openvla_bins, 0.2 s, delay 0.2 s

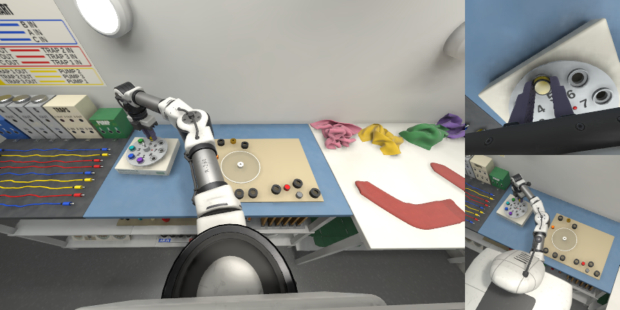R -393 -88 755, 1 65 76, 93 27 -24, 24. Base. Head -2 50. Camera 600, 0 -64 -76

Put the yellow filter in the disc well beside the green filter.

128 128 128 128 128 128 89 128 128 128 128 128
